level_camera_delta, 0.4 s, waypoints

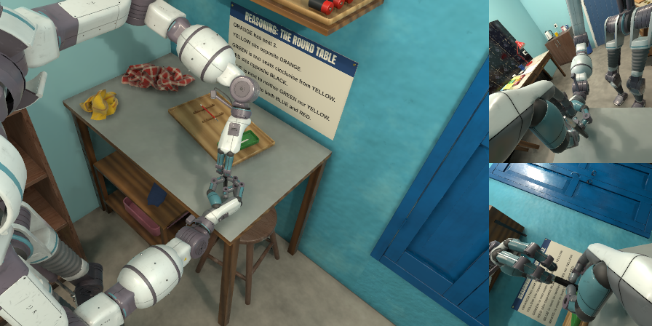R 19 1006 897, -6 -24 97, 100 -2 6, 0, tips 25 43 133, 27 68 136, 8 56 79. L 17 939 894, -1 100 1, 16 -1 99, 36, tips 22 -30 153, 34 -87 155, 9 -85 154. Base. Camera 1110, 6 72 69, 100 -8 0

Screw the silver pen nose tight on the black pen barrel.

R500499500500500500500t501511495i502489494m500500500 L497499499499426498499t500500500i500501500m500500499 B500500500
